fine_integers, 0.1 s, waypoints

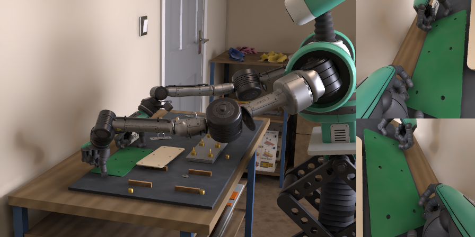R 668 87 10, 6 6 -100, 66 75 9, 31, tips 15 15 107, 16 78 107, 7 43 74, -10 41 67, -21 39 60. L 671 320 10, 5 -6 -100, -63 77 -8, 30, tips 15 -16 107, 16 -78 108, 7 -43 74, -10 -41 66, -21 -40 59. Base. Camera -4 1742 600, 28 -92 -26, -96 -29 1
66778,8702,1023,10960,29048,1245,3083,1497,1503,10731,1589,7824,10737,660,4348,7436,-968,4058,6650,-2106,3872,5995,67082,31992,997,-10488,29260,-1135,2972,1476,-1578,10706,1592,-7767,10756,655,-4334,7380,-985,-4065,6638,-2104,-3954,5931,0,0,0

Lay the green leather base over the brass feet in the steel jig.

66852,9143,1223,10950,29039,1289,2991,1630,1554,10724,1570,7819,10724,661,4351,7405,-973,4061,6496,-2082,3865,5998,67199,31610,1397,-10361,29346,-1298,3004,1620,-1591,10704,1585,-7736,10734,657,-4335,7391,-987,-4064,6645,-2077,-3952,5931,4,-28,-3
